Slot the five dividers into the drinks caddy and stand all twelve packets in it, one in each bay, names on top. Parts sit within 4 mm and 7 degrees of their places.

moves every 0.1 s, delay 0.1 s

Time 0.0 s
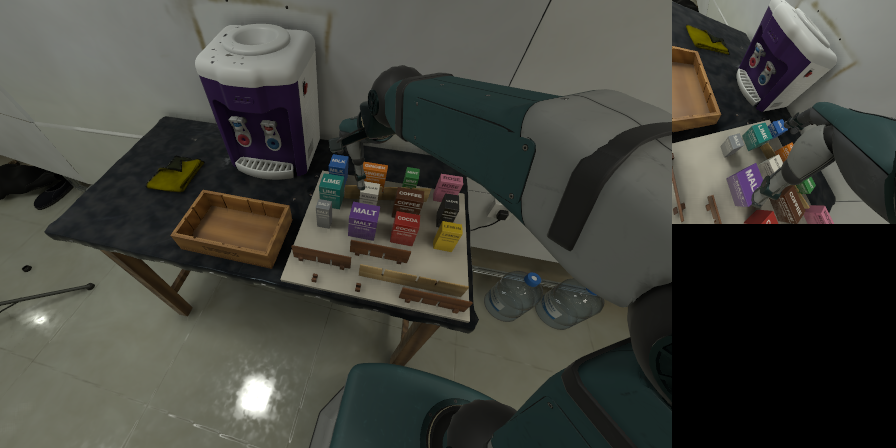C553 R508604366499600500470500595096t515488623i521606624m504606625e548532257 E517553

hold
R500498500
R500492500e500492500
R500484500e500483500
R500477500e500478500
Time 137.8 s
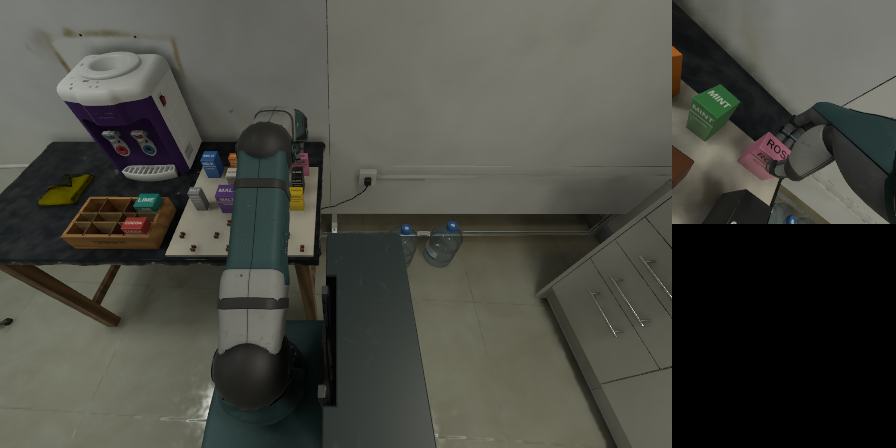C552 R466670460501600500498500600028t515525624i524567626m506567625e470581351 E410552

Rt502526491i499485496m499487495
R500497500t502524492m499487495
R500484500t502521494i498488497m500488496
R500468500t501517495i498490497m500491497
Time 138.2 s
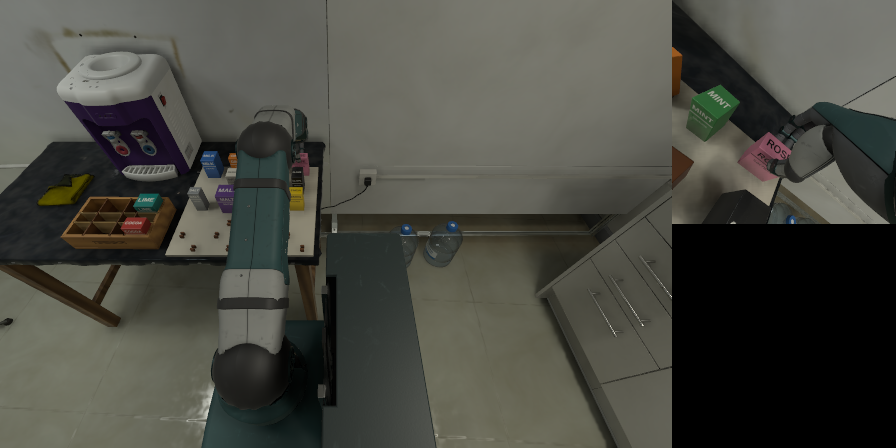C553 R466668460501600500498500600025t515526624i524566625m506566625e470579350 E410552

R500453499t501512497i499493498m500493498
R500448494t500508498i499495498m500495498
R501456479500500500500t500506499i500496499m500497499
R501469463t500504499i500497499
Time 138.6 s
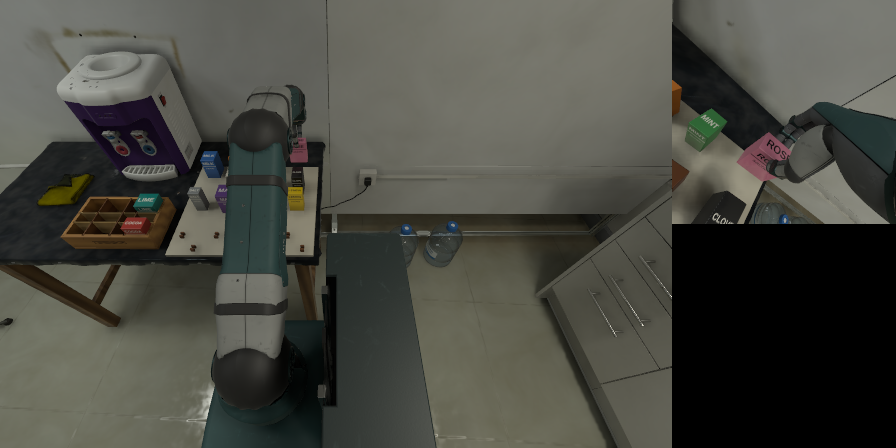C553 R466649456501600501498499600027t515524624i524566625m507566625e470568343 E410552

R501484451t501507499
R501495445t501510498i499496499m499496499
R502501443t501514497i499494499m499494498
R502502443
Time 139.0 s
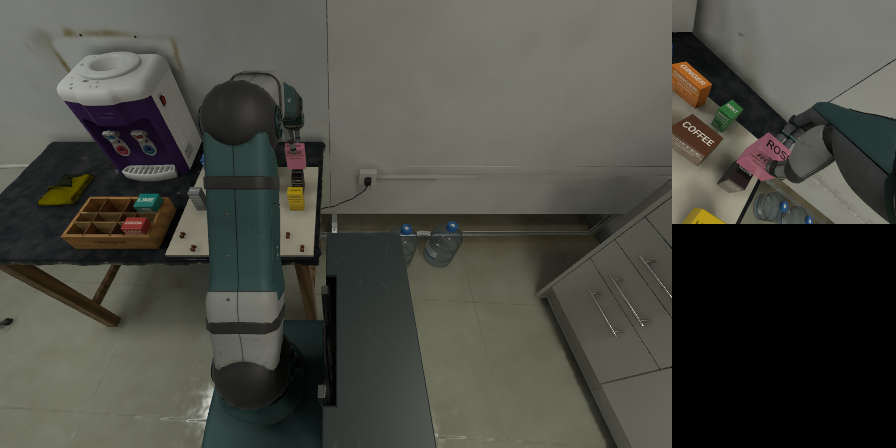C552 R466645437501600501498499600027t515524624i524566625m506566625e471554331 E410552

R502502443t501514497i499493499m500493498
R501501443499501500500t501512497
R501501443t501510498i499494498m500494498
R501502444t501508499i500495499m500496499
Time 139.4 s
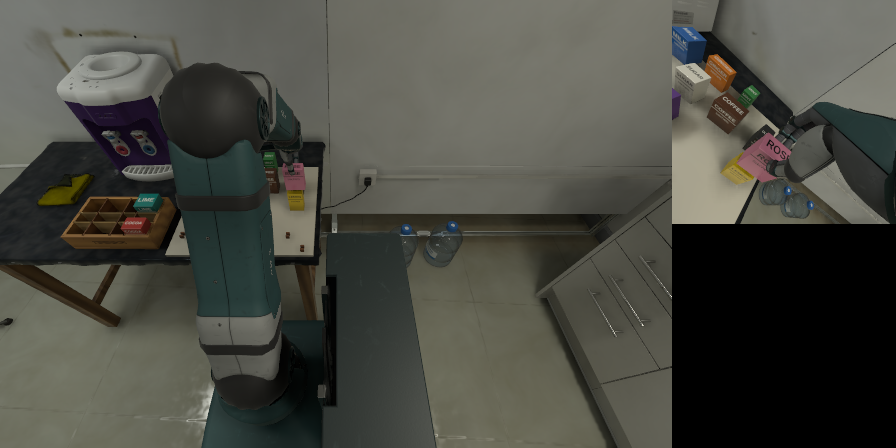C552 R467645410501600502499498600027t515524624i524565626m506566626e471540310 E410552

R501502450t501506499i500497499m500497499
R501501460t501505499
R501501477t500504499i499498499m500498499
Rt500503499
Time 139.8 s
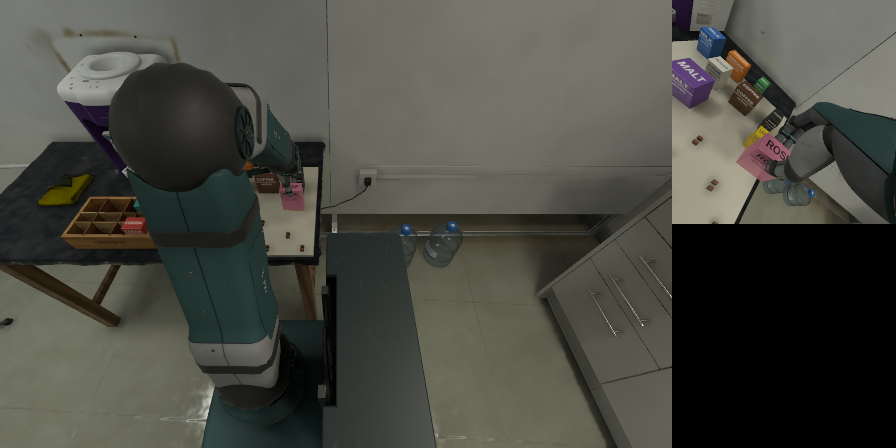C552 R468645394501600501499499600028t515523624i524566625m507566626e471536299 E410552

Rt500505499
R500500500499500500500t501509498i500497499m500497499
Rt501514497i500494499m499495498
Rt502519496i499492498m499492497
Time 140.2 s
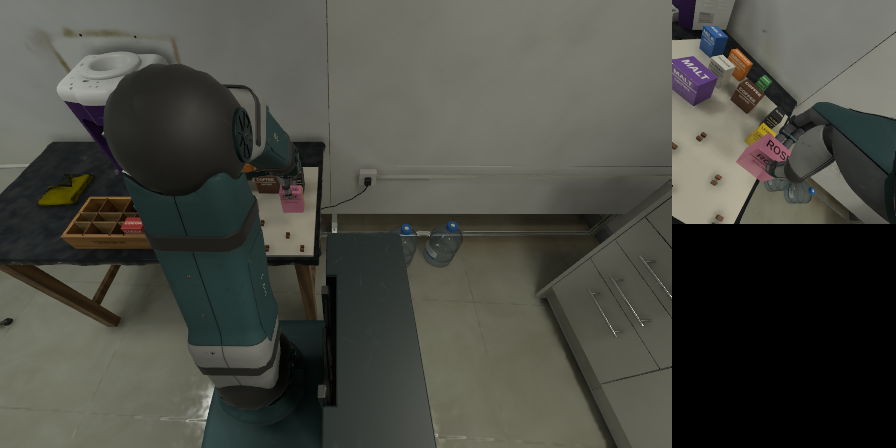C552 R468646393501600500499500600027t515524624i524566625m507566625e471535298 E410552

Ri499491498 B504500500
Rt501516497i499492498 B512500500
Rt501512497i499493498m500493498 B522500500
Rt500509498i499495499m500495499 B530500500
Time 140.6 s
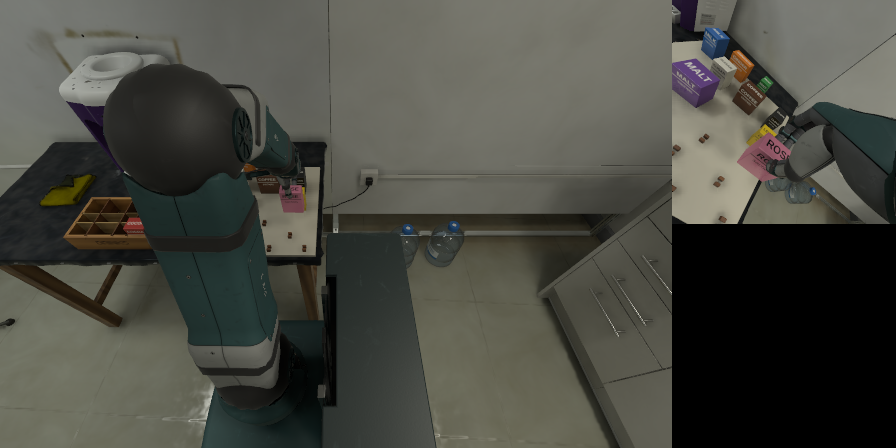C552 R468646393501600500499500600026t515525624i524566625m506566625e472535298 E410552

Rt500507499i499496499m500496499 B538500500
Rt500505499i500497499m500497499 B546500500
Rt500504499i500497499m500498499 B553500500
Rt500503499i500498499 B558500500
